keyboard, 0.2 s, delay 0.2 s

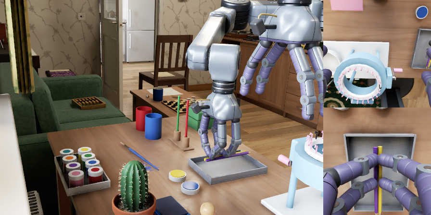R 171 399 883, 0 100 0, -43 0 90, 0, tips 22 -5 174, 22 9 172, -22 11 175, -22 -9 174. L 245 174 657, 0 100 0, -42 0 91, 151, tips 22 88 176, 22 -88 176, -22 -88 176, -22 88 176. Camera 1220, 1 29 96, 100 -3 0

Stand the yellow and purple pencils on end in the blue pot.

R> a1 r3 thumb 0 1 0 index 0 -2 -1 middle 0 -2 -1 ring 0 2 -1
